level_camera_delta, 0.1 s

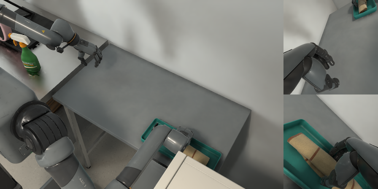R 154 1104 606, 0 100 -1, 45 0 89, 56, tips 17 10 124, 27 83 125, 6 83 125, -16 83 121. L -250 995 986, 1 100 0, -100 1 1, 34, tips 17 -21 123, 26 -72 125, 6 -72 124, -15 -72 121. Base. Camera 1131, 0 78 62, 100 0 0

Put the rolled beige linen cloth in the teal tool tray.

R500493500500500500499t500500500i500500500m500499500r500500500 L500500500500500500501t500501500i500500501m500499500r500500501 B500500500
